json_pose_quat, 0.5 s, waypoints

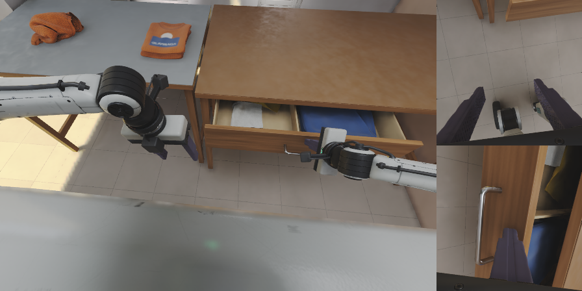R 507 -282 98, 66 -1 -75, 75 -2 66, 0. L 361 138 205, 10 -14 -99, -1 -99 14, 81. Base. Head 6 60. Camera 136 7 669, 50 5 -87, 10 -100 0
{"right": {"position": [0.507, -0.282, 0.098], "rotation": [0.251, 0.669, 0.655, 0.246], "gripper": 0.000}, "left": {"position": [0.361, 0.138, 0.205], "rotation": [0.068, 0.996, -0.002, 0.051], "gripper": 0.081}, "base": [0.000, 0.000, 0.000], "head": [0.098, 1.050]}

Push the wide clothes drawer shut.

{"right": {"position": [0.572, -0.285, 0.098], "rotation": [0.287, 0.655, 0.642, 0.277]}}
